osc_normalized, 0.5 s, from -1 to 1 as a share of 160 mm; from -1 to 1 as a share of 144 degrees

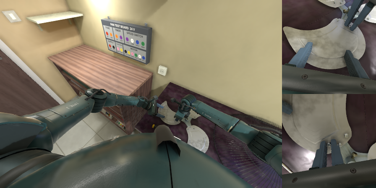R 466 -177 768, 0 0 -100, 88 -48 0, 11. L 503 -68 767, 12 -82 -55, -99 -14 0, 72. Base. Head 11 49. Camera 103 16 1394, 65 13 -75, 20 -98 0

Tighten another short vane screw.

[-0.002, -0.001, 0.000, -0.002, 0.000, 0.439, 0.80, 0.000, 0.000, 0.000, 0.000, 0.000, 0.000, -0.32, 0.000, 0.000, 0.000, 0.000, 0.000]
